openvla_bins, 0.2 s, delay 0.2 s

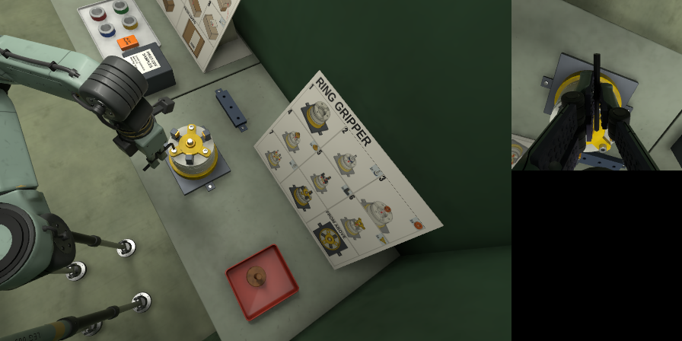R -231 -32 624, -11 35 93, -80 -59 13, 5. Base. Camera 760, 11 -35 -93

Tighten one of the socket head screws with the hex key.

145 123 131 134 105 65 1 128 128 128
